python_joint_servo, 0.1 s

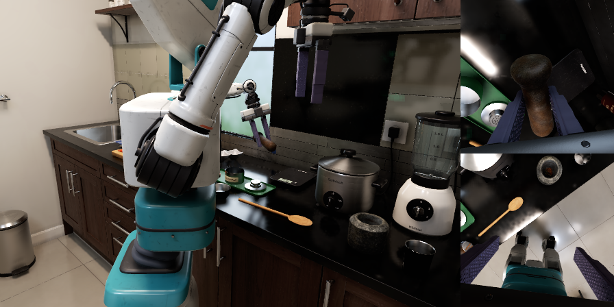R joints 154 -5 -119 59 -21 103 -126, 372 30 432, 0 0 -100, 0 -100 0, 128. L joints 74 103 -66 90 -73 83 95, 366 587 159, 30 -17 -94, 92 31 24, 39. Torso joints 390. Base. Camera 125 -754 511, 6 96 -29, 100 -6 2
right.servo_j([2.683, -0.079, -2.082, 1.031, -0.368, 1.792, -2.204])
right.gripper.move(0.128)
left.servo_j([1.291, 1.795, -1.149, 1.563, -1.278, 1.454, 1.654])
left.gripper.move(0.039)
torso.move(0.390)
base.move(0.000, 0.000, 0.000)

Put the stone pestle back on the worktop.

right.servo_j([2.684, -0.077, -2.082, 1.034, -0.368, 1.791, -2.204])
left.servo_j([1.232, 1.789, -1.202, 1.403, -1.256, 1.418, 1.710])
left.gripper.move(0.029)
